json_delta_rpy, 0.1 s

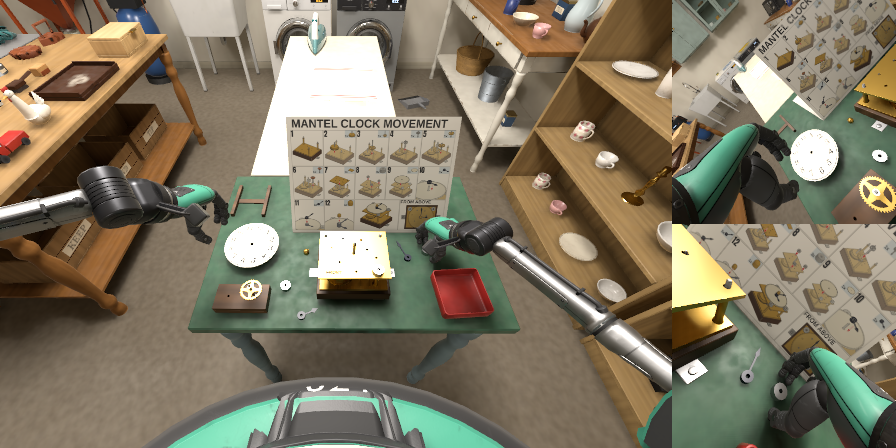R 479 -239 874, 1 1 -100, 97 26 1, 43, tips 15 17 124, 23 77 125, 6 72 125, -10 41 62, -21 39 57. L 426 252 1032, 1 1 -100, -97 25 0, 36, tips 15 -21 124, 23 -72 125, 6 -72 125, -10 -40 66, -22 -40 60. Base. Head 0 52. Camera 77 0 1489, 62 0 -78, 0 -100 0

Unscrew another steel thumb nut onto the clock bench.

{"right": {"position": {"x": 0.1, "y": 0.0, "z": 8.9}, "grip": 0.46, "thumb": {"thumb_x": 0.0, "thumb_y": 4.3, "thumb_z": 0.8}, "index": {"index_x": -0.3, "index_y": 1.9, "index_z": 0.5}, "ring": {"ring_x": 1.0, "ring_y": -1.7, "ring_z": 2.3}, "little": {"little_x": 0.5, "little_y": -0.8, "little_z": 2.1}}}
